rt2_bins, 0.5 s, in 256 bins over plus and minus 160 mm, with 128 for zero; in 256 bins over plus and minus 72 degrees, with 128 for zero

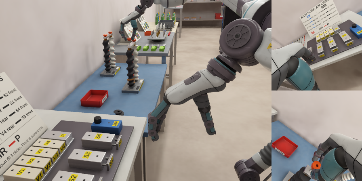R 707 -676 375, 0 0 -100, 99 -13 0, 21, tips 22 37 153, 34 77 154, 8 78 154. L 543 345 329, 0 0 -100, -100 0 0, 119, tips 22 14 152, 30 -130 154, 6 -130 154. Base. Camera 650 850 664, 2 -92 -40, -100 0 -4

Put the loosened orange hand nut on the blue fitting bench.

0 95 104 127 128 128 128 242 128 128 128 128 128 128 128 128 128 128 128 128 128 128 128 0 128 128 128 128 128 128 128 128 128 128 128 128
